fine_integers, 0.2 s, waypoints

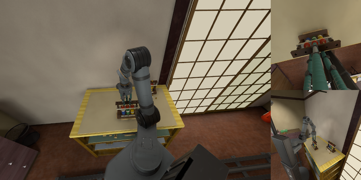R 441 -168 211, 0 -1 -100, -10 -100 1, 40. Base. Camera 2 116 866, 54 -46 -70, -65 -76 0
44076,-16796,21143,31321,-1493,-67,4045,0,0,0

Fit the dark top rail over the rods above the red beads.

44076,-16796,19343,31316,-1714,-79,3124,-17,-31,1
